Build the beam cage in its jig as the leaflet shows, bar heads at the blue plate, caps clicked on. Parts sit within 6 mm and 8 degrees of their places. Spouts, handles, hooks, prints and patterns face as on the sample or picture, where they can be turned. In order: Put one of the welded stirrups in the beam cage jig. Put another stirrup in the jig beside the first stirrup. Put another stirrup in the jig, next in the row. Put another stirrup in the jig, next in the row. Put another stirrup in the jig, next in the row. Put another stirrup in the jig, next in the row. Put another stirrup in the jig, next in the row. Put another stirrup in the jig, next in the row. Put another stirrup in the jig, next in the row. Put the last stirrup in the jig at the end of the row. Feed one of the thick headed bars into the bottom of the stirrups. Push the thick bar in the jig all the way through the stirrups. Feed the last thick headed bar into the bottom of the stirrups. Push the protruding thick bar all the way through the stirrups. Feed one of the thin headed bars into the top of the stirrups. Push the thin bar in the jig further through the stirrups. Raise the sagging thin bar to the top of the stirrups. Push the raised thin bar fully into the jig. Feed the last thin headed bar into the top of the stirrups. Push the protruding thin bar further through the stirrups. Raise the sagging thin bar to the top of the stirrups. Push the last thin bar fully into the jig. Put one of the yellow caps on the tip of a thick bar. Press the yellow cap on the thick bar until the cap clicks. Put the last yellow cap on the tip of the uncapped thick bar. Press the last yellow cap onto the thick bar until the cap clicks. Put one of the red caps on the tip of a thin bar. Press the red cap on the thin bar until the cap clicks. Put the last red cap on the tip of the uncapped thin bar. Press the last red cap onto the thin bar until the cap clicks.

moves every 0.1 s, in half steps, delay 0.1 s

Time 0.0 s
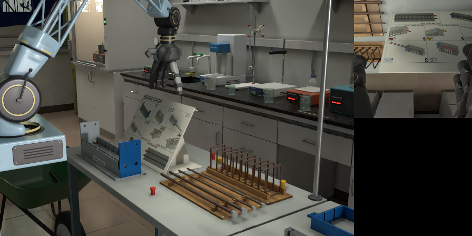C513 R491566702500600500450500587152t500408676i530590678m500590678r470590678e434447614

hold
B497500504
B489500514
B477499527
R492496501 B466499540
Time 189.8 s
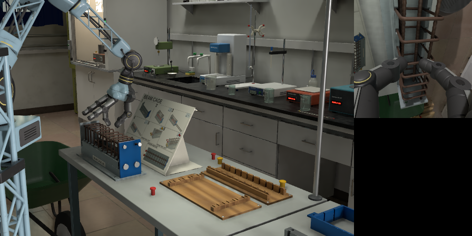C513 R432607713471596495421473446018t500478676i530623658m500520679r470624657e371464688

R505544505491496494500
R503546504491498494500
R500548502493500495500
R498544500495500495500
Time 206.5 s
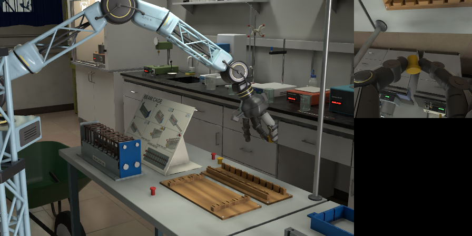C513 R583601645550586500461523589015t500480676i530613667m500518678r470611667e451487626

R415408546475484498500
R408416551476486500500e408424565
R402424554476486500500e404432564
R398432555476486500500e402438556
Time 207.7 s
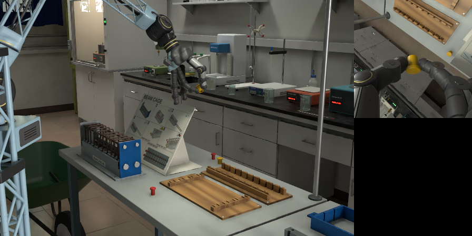C513 R518562680556580477436559549015t500480676i530612667m500518678r470611668e391447654

R386486569474488505500
R385492571474486505500
R384498569475486507500
R385502571477488506500
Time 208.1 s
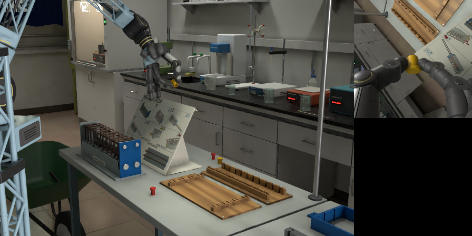C513 R493559695557576469430565531015t500480676i530612667m500518678r470611668e377444657

R387506573477488506500
R385510573475488507500
R385516573475488507500
R387524573475488507500
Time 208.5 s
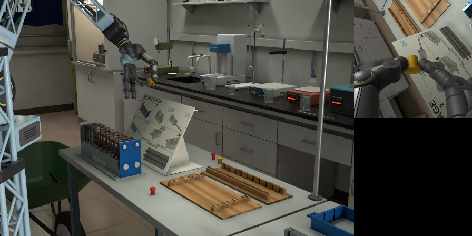C513 R466561711557572460425565510015t500480676i530612667m500518678r470611668e366445664

R389528571475490509500
R389532571475490509500
R391536572477488508500
R393540570477488508500
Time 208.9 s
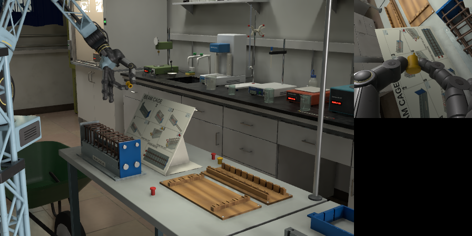C513 R445566724557568453422562494015t500480676i530612667m500518678r470611668e361450673

R394544568475490509500
R397552569475490510500
R398558567477490510500
R404562564477490510500
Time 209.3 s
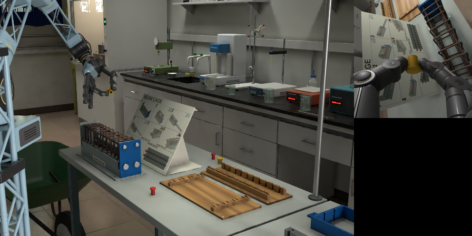C513 R419578741557562446419553474015t500480676i530612667m500518678r470611668e353464690

R405568562477490510500
R411576561475492510500
R415582558476492512500
R420590553478492512500
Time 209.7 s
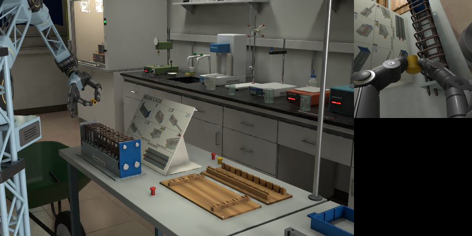C513 R401591753556556440417542462015t500480676i530612667m500518678r470611668e348477702

R431596547480492512500
R440602539480492512500
R454608528480492512500
R469612518480492512500
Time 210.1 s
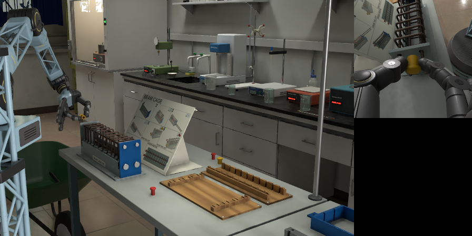C513 R386612762555551434417527451015t500480676i530612667m500518678r470611668e344501716

R487608504482494511500
R499596492486496511500
R508572486
R510546488498498502500
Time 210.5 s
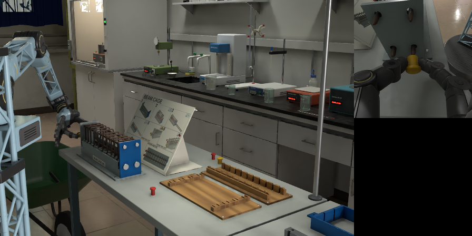C513 R383634762554546430417514446015t500480676i530612667m500518678r470611668e344524724

R505522493
hold
hold
hold
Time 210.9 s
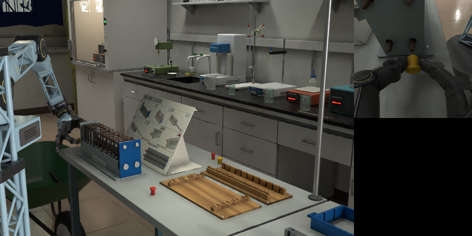C513 R384639761554546430418514445015t500480676i530612667m500518678r470611668e345527724

R506496497502506502500
R511496492504510501500t500503499m500496499r500501499
R514496487504510501500i500501499r500503498e514488498
R514498485502508502500i500502498r500504497e510490498
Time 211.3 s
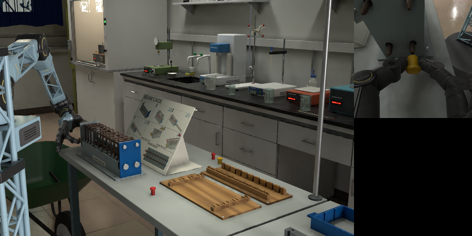C513 R386638759550548428415514450015t500480676i530612667m500518679r470611667e347526724

R513498483500506502500t500502499i500504497m500496499r500504497
R513498483i500504497r500504497
R506500489i500504497m500497499r500504498
R501500496r500503498
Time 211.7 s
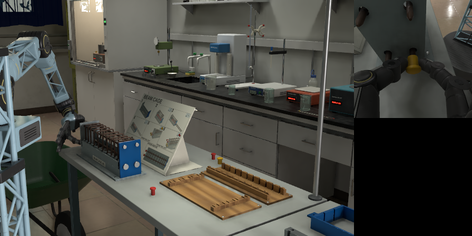C513 R388638756548549427413513452015t500480676i530616664m500518679r470617663e349523723

Ri500502498r500502499
Ri500502499r500502498
Ri500502499r500505496
R503500495t500502500i500501499
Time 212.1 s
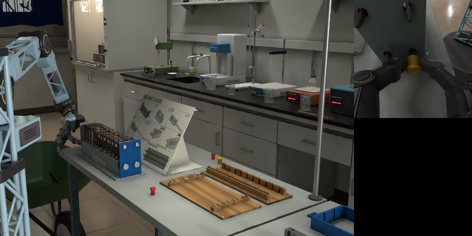C513 R388638756548549427413513452015t500480676i530619662m500518679r470618663e349523723

R506498489i500502498
R506498491r500502498
hold
hold
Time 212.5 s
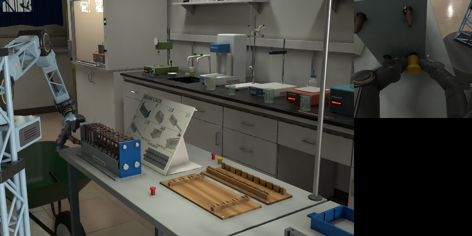C513 R389638755548549427413514452015t500480676i530618663m500518679r470620661e349522723

hold
Ri500503497m500497499r500503498
Rt500501500i500501499m500499500r500502499
Rt500499500i500501500m500501500r500501500
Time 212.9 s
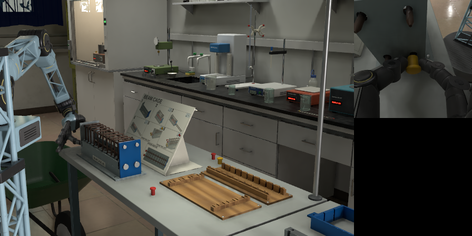C513 R389638755548549427413513452016t500480676i530616664m500519679r470620661e349522723

hold
Rt500499500m500501500
Rt500498500i500500501m500501500r500498502
Rt500496500i500501500m500503500
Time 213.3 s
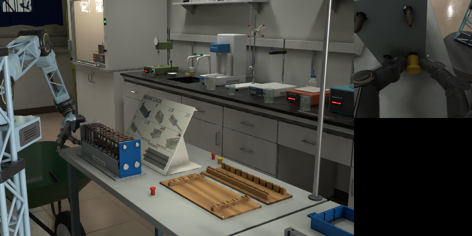C513 R389638755548549427413513452018t500478677i530618663m500520679r470619662e349522723

Rt500494500i500502499m500506500r500501499
Rt500493499i500504496m500507499r500504496
Ri500505495r500506495
Ri500505496r500509493
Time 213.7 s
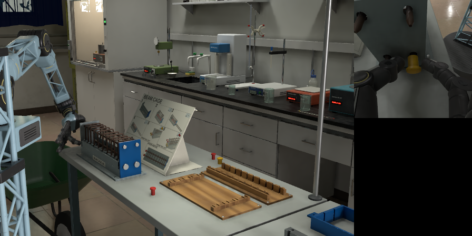C513 R389638755548549427413513452029t500473676i530618663m500526679r470617664e349522723

Ri500508493m500501500
R498498500r500504496
R491492508i500504496
R487484517502500502500
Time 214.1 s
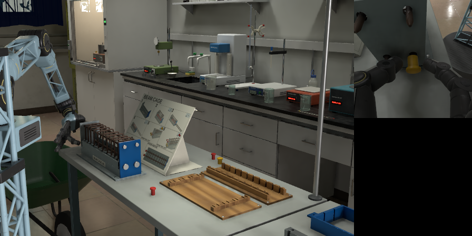C513 R389637755548549427413513452033t500471676i530624658m500527678r470623659e349522723

R485486521507498505500i500502498r500504496
R487492521514496512500i500503497r500503497
R489496518519496517500i500503497
R491498516524494520500i500504496
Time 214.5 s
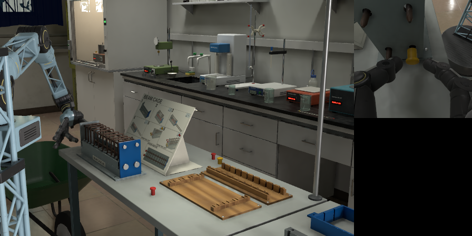C513 R386635759546557432413512451033t500471676i530622660m500527678r470621660e349518722

R490500514527494524500
R490500510529494525500i500503497r500503497
R488502502529494523500i500503497
R487502494529496523500
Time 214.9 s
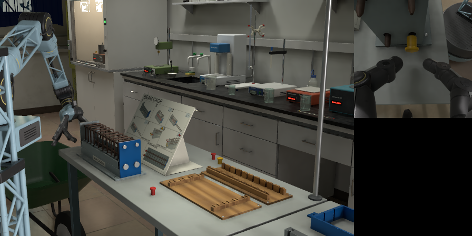C513 R383636762538576447414507449033t500471676i530621661m500527678r470620662e354504717

R486504488527496524500i500503497r500503497
R489504486527494524500
R487504486527494524500r500503497
R487502486524494522500i500503497r500503497
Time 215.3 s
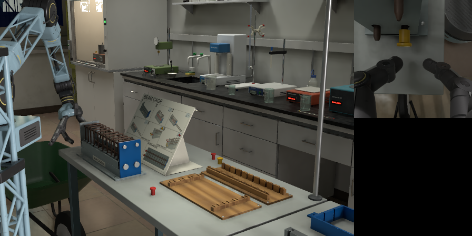C513 R379638760524591467416502446033t500471676i530619662m500527678r470617663e364487707

R492502489520496519500
R495504493515498514500i500503497
R497502496i500503497
Ri500503497r500506495
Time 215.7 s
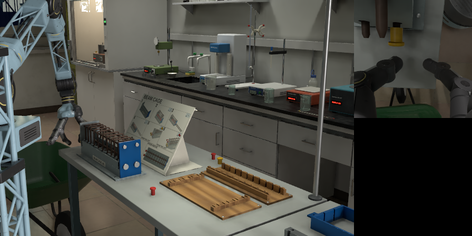C513 R378639758516596477417500445033t500471676i530617663m500527678r470616665e369481703

hold
Ri500505496
R498502502i500506495r500505496
R489508516r500505496
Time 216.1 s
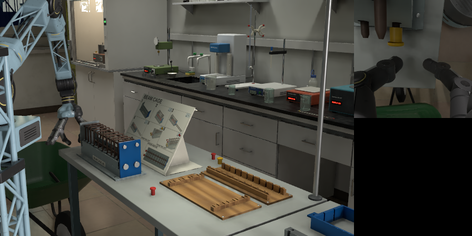C513 R378639759515596477417500445033t500471676i530618663m500527678r470619662e369481702

R483508521i500505496r500505496
R514490477i500505496r500504496
R546470429i500505496
Ri500504496
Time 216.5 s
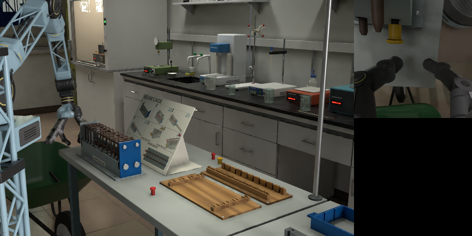C513 R379638757516596477417500445033t500471676i530622660m500527678r470623658e369481702

R505496493
Ri500502498
R498502502
hold
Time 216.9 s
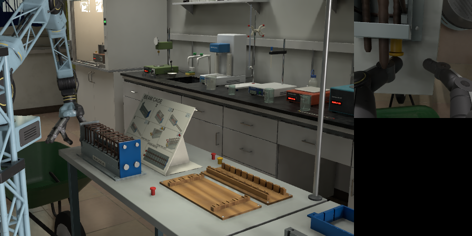C513 R381636753515596477417500444034t500470676i530625657m500527678r470624657e371477699

hold
hold
hold
R489490516
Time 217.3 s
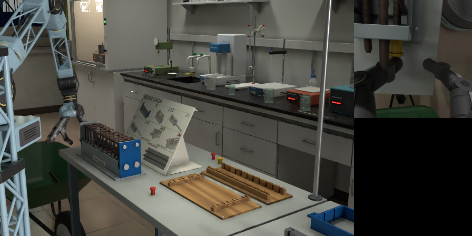C513 R381636753515596477417500445034t500470676i530625657m500527678r470624657e371477699

R478478536502502500500
R480452548504508499500
R494424548506512497500
R521398537508516497500
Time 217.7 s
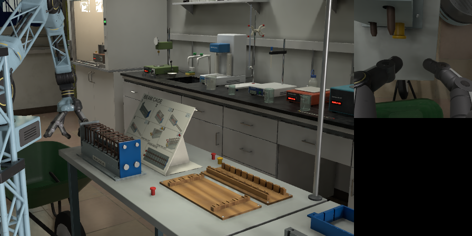C513 R377629761515596478415502448034t500470676i530625657m500527678r470624657e369477699

R543386525508518497500
R565388513508518497500
R578396504508518497500
R589404498508520499500
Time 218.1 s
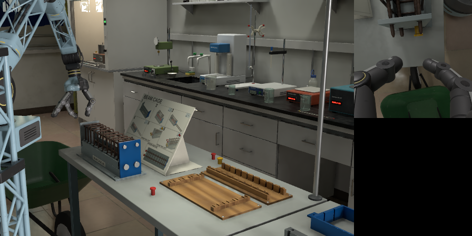C513 R388605766515597482409507460034t500470676i530625657m500527678r470624657e370466690

R597412495508520499500
R606420491508518497500e521472460
R610430489508518497500
R615438486508518497500
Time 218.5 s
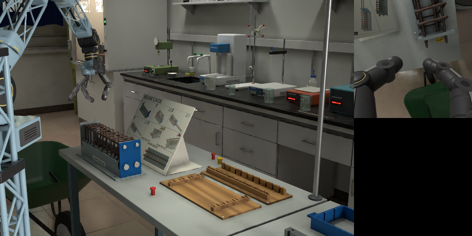C513 R412585765514598487404511476034t500470676i530625657m500527678r470624657e377457677

R619444483508518499500
R622452480508520499500
R622458478508520497500
R624466478508518497500
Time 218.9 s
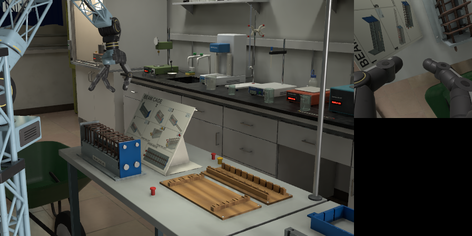C513 R439574761514599490401513491034t500470676i530625657m500527678r470624657e386456672

R628474475508518499500
R629482473508518499500
R629486471508518499500
R627492469510518498500
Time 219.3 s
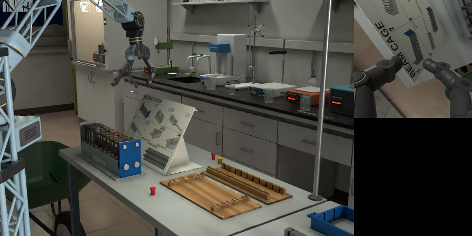C513 R463569756513599494401513503034t500470676i530625657m500527678r470624657e394458669

R626498467510518498500
R628506465508520499500
R627512463508520499500
R625520461508518499500
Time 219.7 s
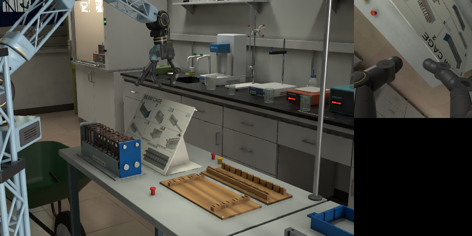C513 R491570749513599498403513518034t500470676i530625657m500527678r470624657e407465668

R622526458508518499500
R618534457510518498500
R614540455510518500500
R611548450508518501500
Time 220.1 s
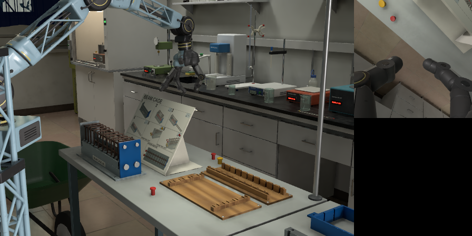C513 R518576740512599502406511533034t500470676i530625657m500527678r470624657e422476666

R606558446508520499500
R595568442508520499500
R584576438510518500500
R570588435510518500500
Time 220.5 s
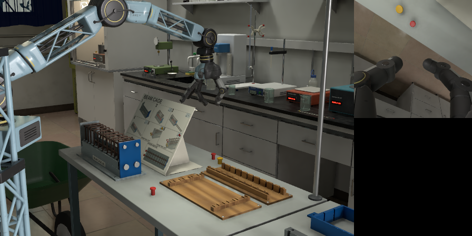C513 R542591726511599507413507548034t500470676i530625657m500527678r470624657e440493660

R553598432508518501500e538538475
R527606434508518501500
R505610438508518501500
R489606447506518501500
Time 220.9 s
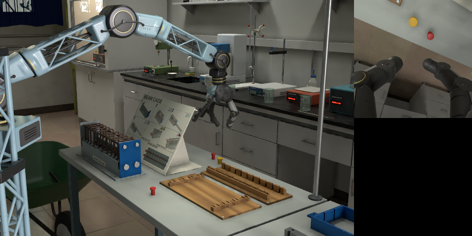C513 R550611714511599510419503559034t500470676i530625657m500527678r470624657e446499656

R479596463506516501500
R482576481
R492552491502504500500
R498524498
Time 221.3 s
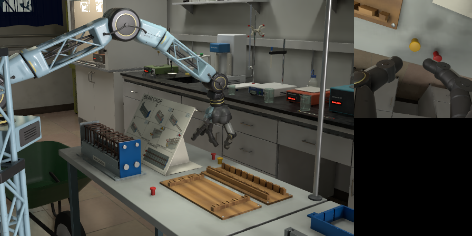C513 R547630707512598513425500566034t500470676i530625657m500527678r470624657e450502652

R498506500
hold
hold
R498516502
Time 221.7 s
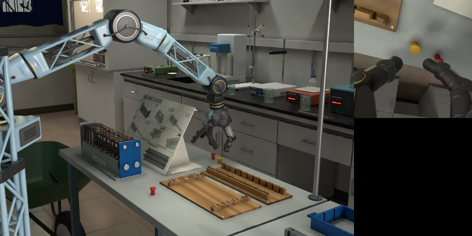C513 R547632707512598513425500567034t500470676i530625657m500527678r470624657e450503652

R496530503
R496538503
R498534502
R498532502
